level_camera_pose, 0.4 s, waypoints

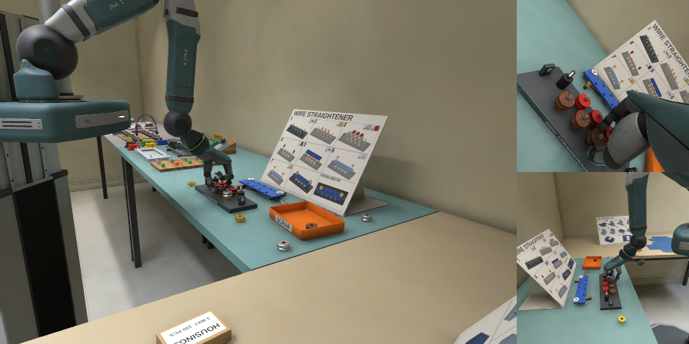R -114 286 965, 11 99 -6, 80 -5 60, 18, tips 15 24 124, 15 69 125, 6 43 74. Base. Camera 331, 0 24 97, 100 0 0
R471571491511599494580495560018t500500500i500500500m500500500 B500500500

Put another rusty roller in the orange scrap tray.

R471573492511599494580495560017
